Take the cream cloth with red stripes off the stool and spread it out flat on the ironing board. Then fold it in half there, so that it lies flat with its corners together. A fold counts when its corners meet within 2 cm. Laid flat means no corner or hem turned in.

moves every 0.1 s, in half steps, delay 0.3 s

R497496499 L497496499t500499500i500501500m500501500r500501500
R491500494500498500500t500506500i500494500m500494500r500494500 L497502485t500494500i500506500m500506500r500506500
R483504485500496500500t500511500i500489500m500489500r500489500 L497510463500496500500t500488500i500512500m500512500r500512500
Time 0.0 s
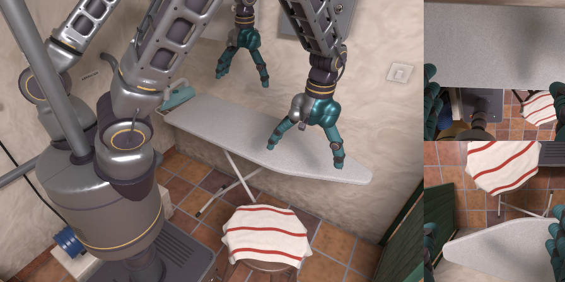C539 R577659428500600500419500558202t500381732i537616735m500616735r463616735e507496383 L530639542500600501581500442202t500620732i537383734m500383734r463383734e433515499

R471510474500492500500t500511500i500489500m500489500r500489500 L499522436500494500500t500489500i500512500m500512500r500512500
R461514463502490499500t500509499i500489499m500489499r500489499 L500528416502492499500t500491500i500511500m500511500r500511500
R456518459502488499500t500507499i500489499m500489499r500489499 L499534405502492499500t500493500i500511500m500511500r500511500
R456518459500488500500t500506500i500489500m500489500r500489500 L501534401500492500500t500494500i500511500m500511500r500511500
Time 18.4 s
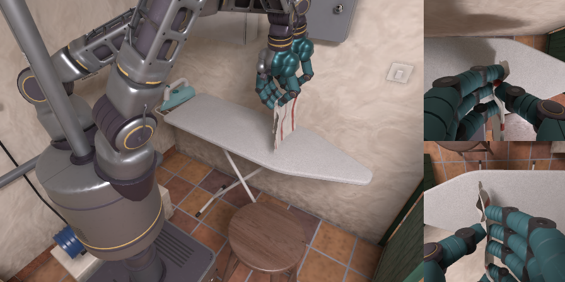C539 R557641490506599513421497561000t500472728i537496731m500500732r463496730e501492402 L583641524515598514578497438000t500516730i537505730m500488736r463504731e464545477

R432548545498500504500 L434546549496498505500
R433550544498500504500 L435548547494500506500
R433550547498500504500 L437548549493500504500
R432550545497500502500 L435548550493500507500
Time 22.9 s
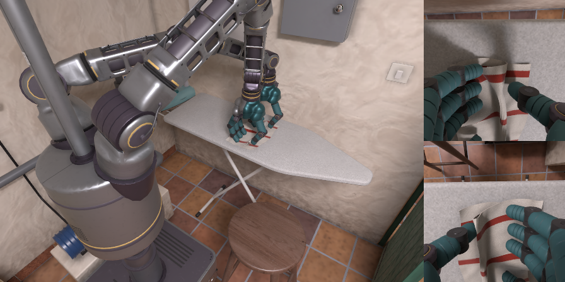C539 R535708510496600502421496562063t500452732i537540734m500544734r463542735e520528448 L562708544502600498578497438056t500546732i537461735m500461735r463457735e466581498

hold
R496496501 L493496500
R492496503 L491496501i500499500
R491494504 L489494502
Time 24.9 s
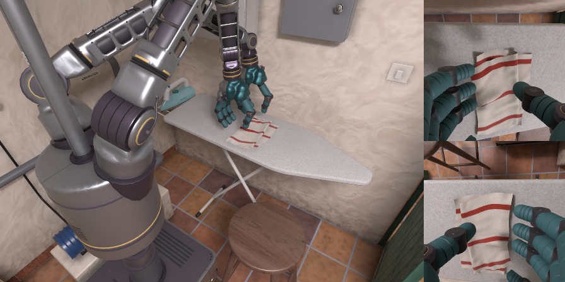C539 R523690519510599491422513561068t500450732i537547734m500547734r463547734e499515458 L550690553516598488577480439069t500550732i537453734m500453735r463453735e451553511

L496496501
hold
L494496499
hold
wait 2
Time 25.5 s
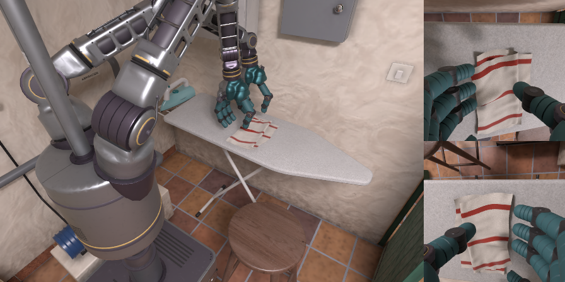C539 R523690519510599492422513561068t500450732i537547734m500547734r463547734e499515458 L550690553516598487577480439069t500550732i537453734m500453735r463453735e451553512

R499498498 L496498498
R504512492 L497510488
R512530482501500502500 L496526476
R521550474504500502500 L496542462499498498500
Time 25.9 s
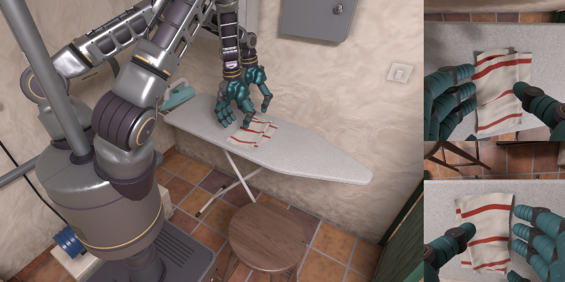C539 R524690519510599492422513561068t500450732i537547734m500547734r463547734e499515458 L550690553516598487577480439069t500550732i537453734m500453735r463453735e451553512

R526560471 L497550456498498497500
R518558476503498501500 L498548465
R510546486503498501500 L497542478
R503536493 L496534491
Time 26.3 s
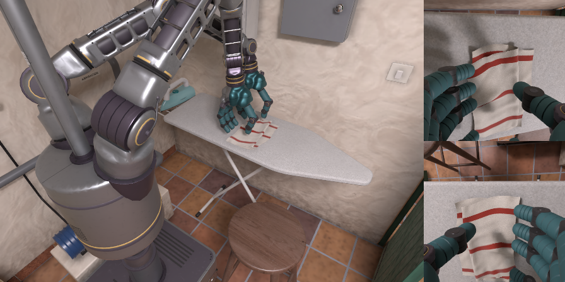C539 R528700514509599492422512561068t500450732i537547734m500547734r463547734e504520459 L550698546517598487577479440069t500550732i537453734m500453735r463453735e452554510

R499526498 L495528496
R494514499 L496514501
R498504497
Rm500502501r500502501 Li500499501
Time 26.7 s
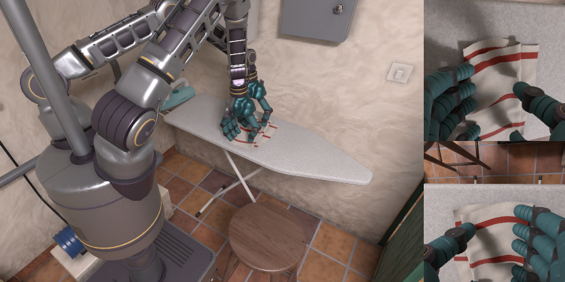C539 R529708513508599494421510561067t500450732i537547734m500546734r463546734e507526462 L550706544517598486577478440068t500550732i537454734m500454734r463454734e454558510

hold
R496504501i500501501 L496506501i500498501r500498500
R480504513m500502501r500502501e482512527 L481506515m500498501
R461504528m500503501r500503501e470514539 L465506530
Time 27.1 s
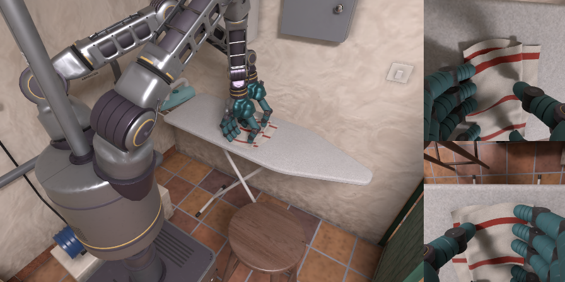C539 R529708513508600495421510561067t500450732i537547734m500546734r463546734e507526462 L550706544517598487577479440068t500550732i537454734m500454734r463454734e454559510

R444502542i500503501e465514545 L450504545i500496501m500496501r500497501
R437502549i500505501m500505501r500506501e462516547 L445502551i500494502
R435502547i500506501e460518545 L445502551i500494502m500493501r500497501
R437502546r500507501e463518541 L445502548i500494501
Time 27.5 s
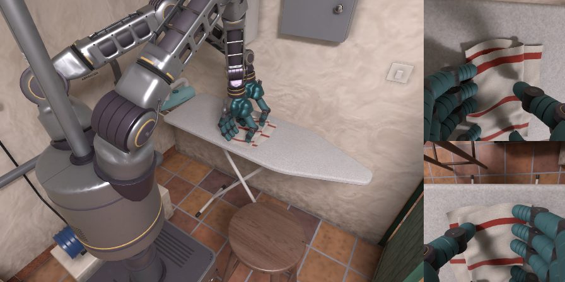C539 R524709517508600495421509561066t500450732i537544734m500545734r463544734e503526465 L545706548517598487577479440065t500550732i537456734m500457734r463454734e452557513

R439502545i500506502m500505502r500507502e464518540 L445502548
R439502545i500506502r500507502e464520540 L445502548i500493501m500495501
R437502546i500506501m500505501e466520539 L445502548r500497501
R437504549i500506501e464522540 L445502548
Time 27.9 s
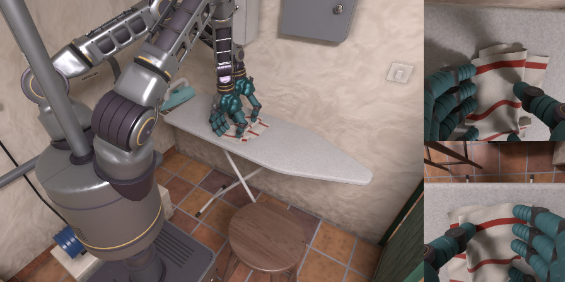C539 R512708527508599494421510561068t500450732i537545734m500546734r463546734e496528472 L535706558518598487577478440068t500550732i537454735m500453734r463454734e445554520

R437504546r500506502 L447502550i500494501r500497501
R435504547r500506502 L447502550
R437504546r500505501 L444502549
R437504546 L445502548
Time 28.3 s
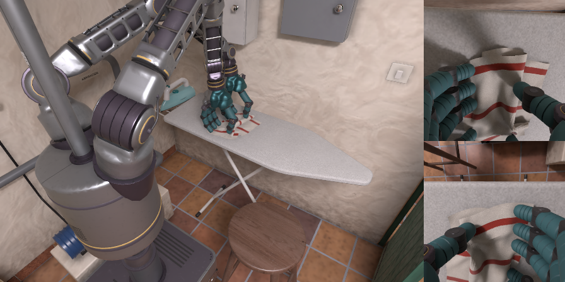C539 R501708537508599494421510561070t500450732i537547735m500548735r463548735e489529479 L525706568518598487577478440069t500550732i537453735m500452735r463453735e440553526

R439504545m500502500r500506500 L445504548m500497500
R437504546 L447504547m500498500
R437504546r500505500 L445502548
R439502545500500500500 L447500550r500497500
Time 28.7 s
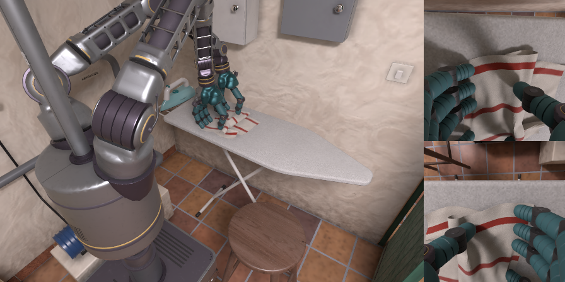C539 R489708547508599494421510561070t500450732i537547735m500548735r463548735e482532484 L515706578518598487577478440070t500550732i537452735m500452735r463453735e434553532

R444494539m500501501 L450492545e464512533
R452480532r500502501 L459478536m500499501r500498500e469504525
R475452517503500501500i500504500m500499500 L481450518i500497501m500501500r500501500
R507426496505500504500i500498499r500497499 L502428496501500502500i500503500m500502500r500502500
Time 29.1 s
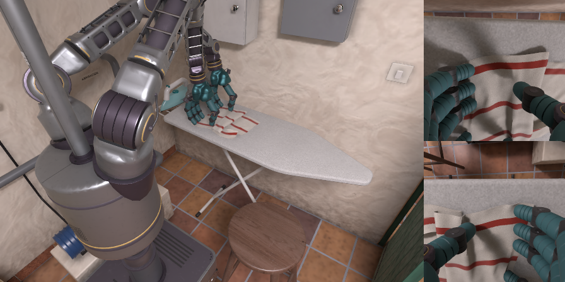C539 R478708556508599493422510561070t500450732i537548735m500549735r463550735e475536489 L505706588517598486577478440071t500550732i537451735m500451735r463451735e427553537

R547420469509500511500i500496499m500498499r500496499 L529424471503500505500i500504499
R575430450511500517500r500496499 L548436456506500508500i500504499m500502500
R589438443512500518500i500497500 L557446448508500512500
R591436445512500518500 L557444448509502511500
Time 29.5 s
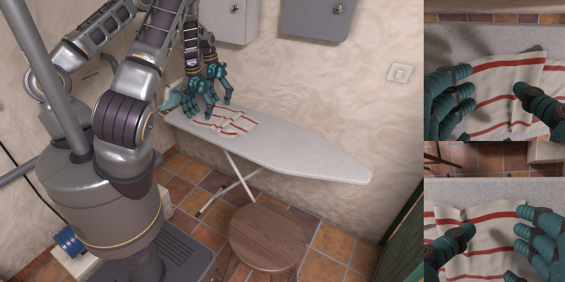C539 R478696557506600497421507561070t500450732i537550735m500548735r463550735e478527483 L504694589517598487577478440070t500550732i537450735m500451735r463452735e425545535

R579430445512500514500 L553436450512502507500i500501500
R571422448510500508500 L549426451516500502500
R558416454508500497500 L546418453519500497500
R552414463508502490500 L546414460522500493500
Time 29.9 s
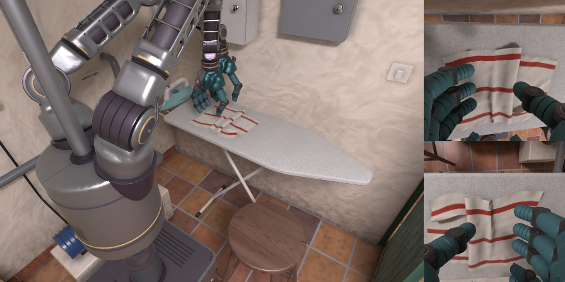C539 R495683546495600507421492561069t500450732i537547735m500548735r463548734e497517461 L516683579512599493578487439069t500550732i537452735m500453735r463452735e433537522

R539428476504502488500 L538428475519500492500
R529448490503502491500 L528450488516500495500
R516476502498500494500 L514476500
hold
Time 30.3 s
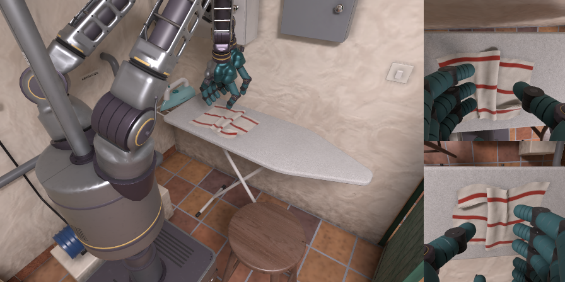C539 R507667538500599514421491560069t500450732i537547735m500548735r463548734e499505444 L525667571516598508578492438069t500550732i537453735m500453735r463452735e435524507

R497498502 L498498504
hold
hold
R498496497 L495494496
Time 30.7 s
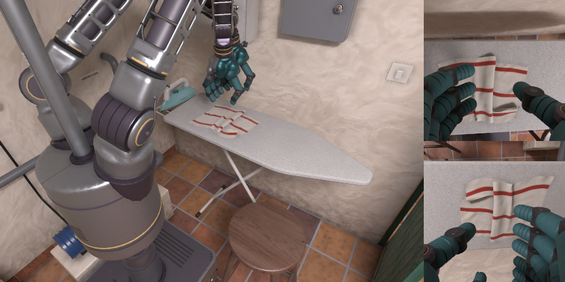C539 R509664539502599514421493560069t500450732i537547735m500548735r463548734e498504443 L528665572517598511578494438069t500550732i537453735m500453735r463452735e436522504

R494508499500502500500t500494500i500506500m500505500r500505500 L496506498500500500500t500505500i500495500m500495500r500495500
R487528502498504501500t500489500i500511500m500511500r500511500 L497526502498500504500t500511500i500489500m500489500r500490500
R478544503496504501500t500486500i500514500m500513500r500513500 L495544503497502507500t500516500i500484500m500484500r500485500
R474554505494504502500 L496552505496504508500t500518500i500482500m500482500r500483500
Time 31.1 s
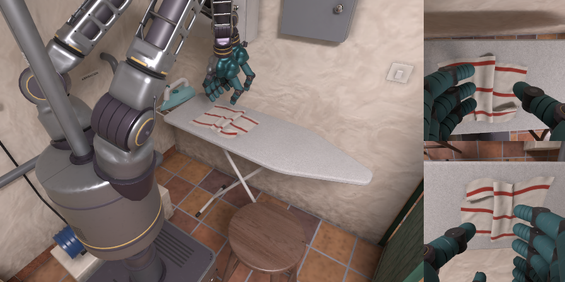C539 R509665538502599514421493561070t500450732i537548735m500548735r463548734e498504443 L528664571517598511578493438070t500551732i537452735m500452735r463452735e436522504

R473554503494506502500 L496554501496504508500t500519500i500482500m500482500r500482500
R474554500496506501500 L496554501496502508500t500515500i500486500m500486500r500486500
R474554500496506501500 L494554499496502508500
R472554502496506501500 L496552501497502507500
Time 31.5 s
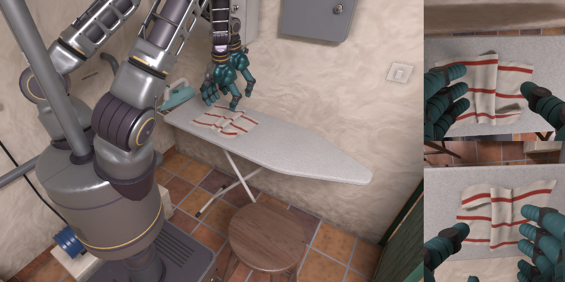C539 R505676539501600509423495564095t500437732i537561735m500560734r463560734e497509452 L528675572511599507577496436109t500569732i537432735m500432735r463433735e441531507

R473556503496504501500 L498552501497502507500
R473556503494504502500 L496554501496502508500
R477554501494506502500 L496554501497504507500
R481550503 L497550499498504504500
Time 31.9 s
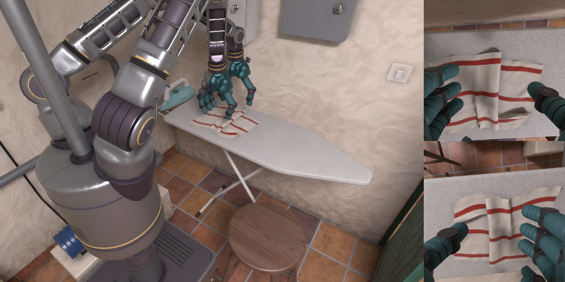C539 R500688540500600505426497567096t500436732i537561735m500561734r463561734e495516462 L527687572505600504576499435126t500578732i537424735m500424735r463425735e447542510

R484544501500502500500 L497544499499502503500
R489540498500502500500 L496540501
R492536498 L497536499500500500500
R497532499 L500532500
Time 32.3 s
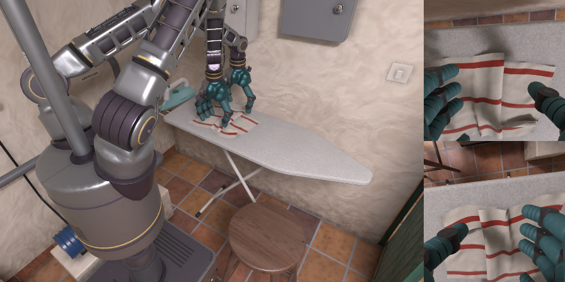C539 R496700540499600502428498570096t500436732i537561735m500561734r463561734e494524470 L527698573500600501575501434126t500578732i537424735m500424735r463425735e450554513

R497530499 L499530498
R499528498 L496530498
R496520498 L496520498
R497508499
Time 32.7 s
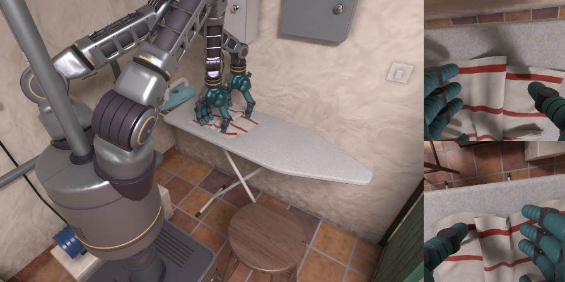C539 R495707540499600501429499570096t500436732i537561735m500561734r463561734e494529474 L527706573499600501575501434126t500578732i537424735m500424735r463425735e452560514

L497504499
R499504498
Rm500501500
R501504497t500494500i500506500m500507500r500506500 L499502498t500507499i500494499m500494499r500493499
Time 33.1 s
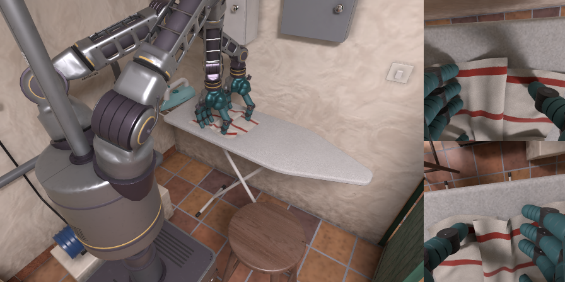C539 R495710540500600501429499570097t500436732i537561735m500561734r463561734e493530476 L527709573499600502575501434126t500578732i537424735m500424735r463424735e452561514

R501502494t500487500i500513500m500514500r500512500 L502502499500498500500t500514499i500487499m500487499r500486499
R503502493t500478500i500521500m500522500r500516501 L503502498500496500500t500522499i500479499m500479499r500478499
R506502491501498502500t500471499i500523499m500527499r500518500 L505500497499496498500t500526498i500475499m500474498r500473498
R506502491t500468498i500524499m500529498r500518500 L504498495t500528497i500473498m500481499r500480499
R504502492t500468496m500522498r500523499 L504498495500496500500t500528496i500472497m500484500r500486500
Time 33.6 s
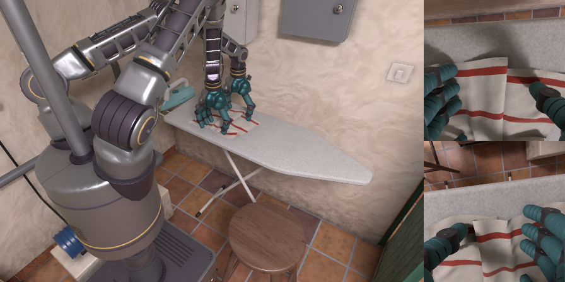C539 R495710540500600501429499570110t500431732i537569735m500569735r463569735e494530476 L527709573499600501575502434141t500585732i537416734m500416734r463415734e453562514

R503500493t500470495i500513500m500512500r500526499 L504496495t500523497i500476496m500490501r500494502
R503498493t500475495i500512500m500508501r500526497 L505496497500496500500t500508502i500494501m500496502r500492501
R503496493t500479496i500509501m500506502r500524497 L503496498t500497504i500505503m500495501
R502496496t500494502i500510501m500511501r500511500 L504496495500498500500t500495503i500509504
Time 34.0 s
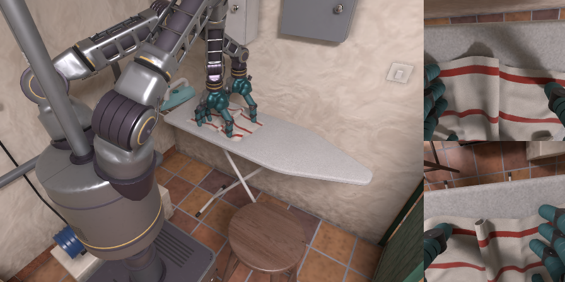C539 R497710539500600502428499570177t500396730i537596734m500601733r463592735e495530475 L529709572499600501577501436200t500618729i537381732m500390734r463390734e453563513

R504496495t500505506m500510500r500504502 L504496495t500496502
R504498495500498500500t500510507i500508500r500500502 L503498498502498499500
R504498495t500503503i500506499m500502500 L503498498502496499500t500498501
R501498497t500502502 L505498497500496500500
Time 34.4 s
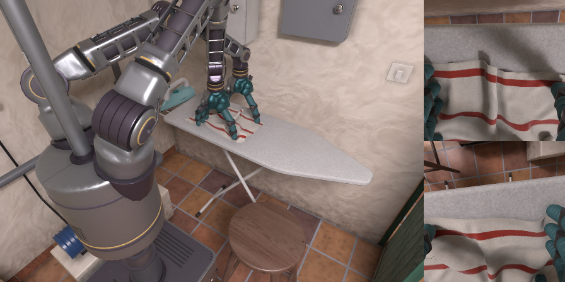C539 R498710538499600502428498570202t500375727i537609735m500613735r463617733e496530474 L530709571499600501578501438202t500621731i537381734m500383735r463383734e454564513

R502500496i500502500 L505498497
R504500495 L505498497500498500500
R506500494 L505498497
R506500494501498502500 L505498497501498502500i500502500
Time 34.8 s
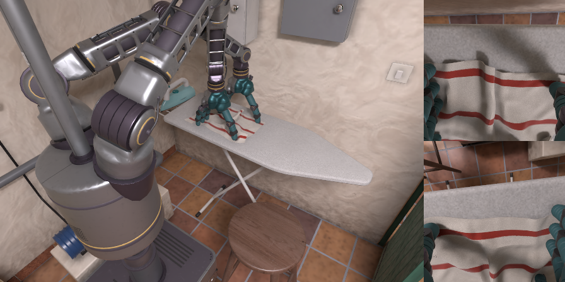C539 R498710537500600501428499569202t500380732i537616734m500617734r463617734e496530474 L531709571500600501579500439202t500619732i537382734m500383735r463383734e454565513

R504500492 L504498495501498502500m500501500
R503500493 L506498494500496500500
R503500493t500499499 L504498495t500501500
R503500493 L503498498i500499500
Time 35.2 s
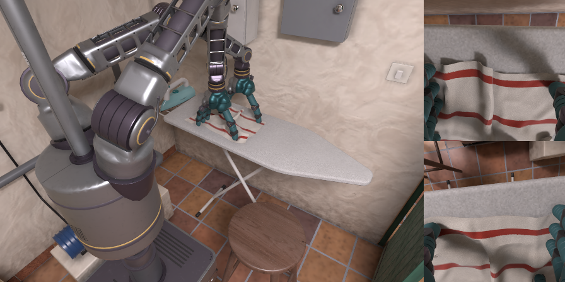C539 R500710536500600501427500569202t500382733i537617735m500617734r463617734e497530473 L532709570500600501580501440202t500618732i537383734m500382735r463383734e455566512

R504500492t500498499 L505498497
R504500492 L504498495502498499500
R504500492 L504498495
R503500493 L505498497501498502500i500501501
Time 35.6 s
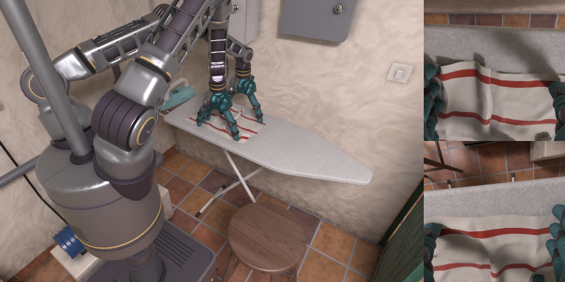C539 R501710535500600501427500568202t500382732i537617735m500617734r463617734e498530473 L534709570500600500581500441202t500619732i537383734m500383735r463383734e455567512

R503500493t500499500 L505498497501498502500
R503500493 L505498497500498500500t500501499
R504500492500498500500t500499500 L502498496i500501500
R504500492 L502498496500498500500
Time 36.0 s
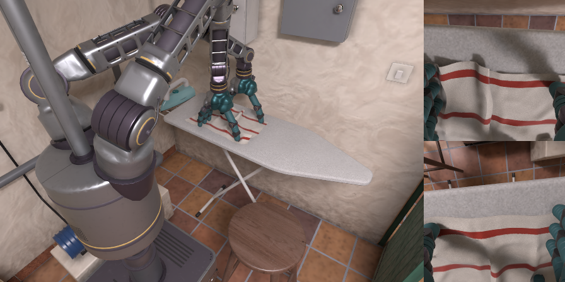C539 R502710535500600501427499568202t500381732i537617735m500617734r463617734e498529472 L535709569500600501582501442202t500619732i537382734m500383734r463383734e456568511

R503498493 L502498496
R504498492
R503498493 Li500502501
R503498493
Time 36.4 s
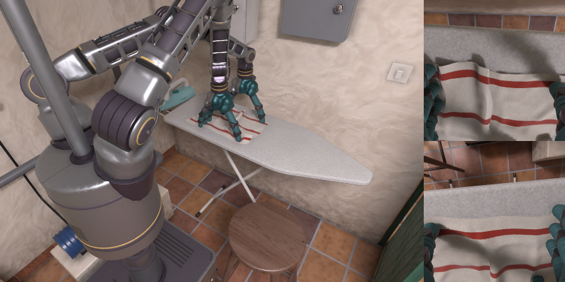C539 R503710534500600500426500568202t500380732i537617735m500617734r463617734e499529472 L536709569500600501582501443202t500620731i537382734m500383734r463383734e457568511

R504498495 Li500503501
R504498495 Lt500500501
R504498495
R503498493
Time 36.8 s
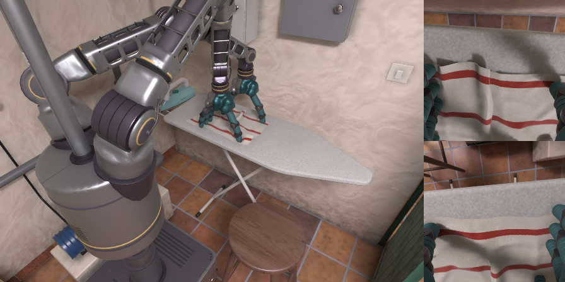C539 R504710532500600500426500568202t500380732i537617735m500617734r463617734e499529471 L536709569500600501582501443202t500620731i537382734m500383734r463383734e457568511

R504498495t500500499 Lt500499500
R504498495 Li500502501
hold
hold
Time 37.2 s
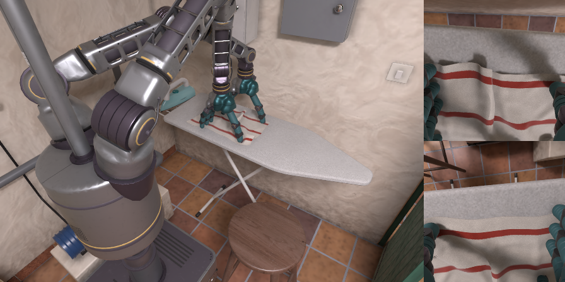C539 R505710532500600500426500568202t500380732i537617735m500617734r463617734e500529470 L536709569500600501583500443202t500620732i537383734m500383734r463383734e456568511

hold
Rt500500501
Li500503501
hold
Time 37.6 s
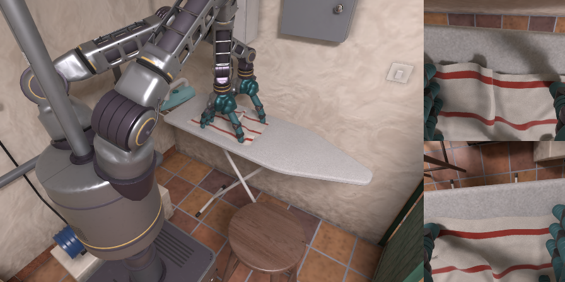C539 R506710531500600500427500568202t500380731i537617735m500617734r463617734e501529470 L536709569500600501583501444202t500620732i537383734m500383734r463383734e457568511

hold
hold
Le496518515
L497498499500500500500t500499501e486516526
Le482518534
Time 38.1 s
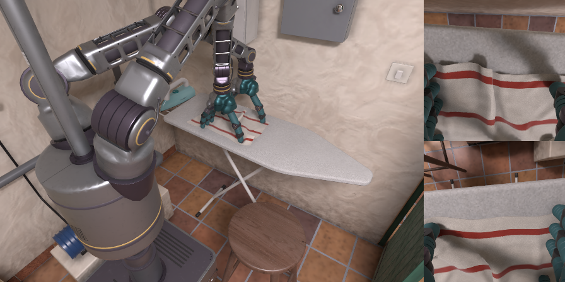C539 R506710531500600500427500568202t500381732i537617735m500617734r463617734e500529470 L536709569500600501583501444202t500620732i537383735m500383734r463383734e457568511

Rt500499499 Le479520538
Lt500499500e480522535
Le480524535
Li500501500e480528535
